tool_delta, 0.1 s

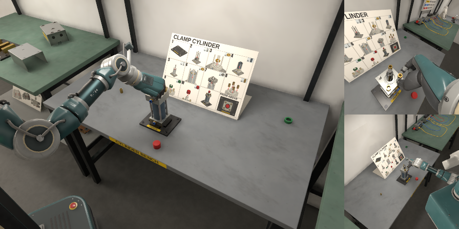R -89 576 759, 5 90 43, 99 2 -15, 4, tips 14 33 124, 16 59 126, 7 45 62, -10 43 56, -22 42 51. Base. Camera 771, -4 67 74, 100 6 0

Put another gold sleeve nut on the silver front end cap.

R500501501523494465502t500497500i500501500m500500500r500500500l500500500 B500500500
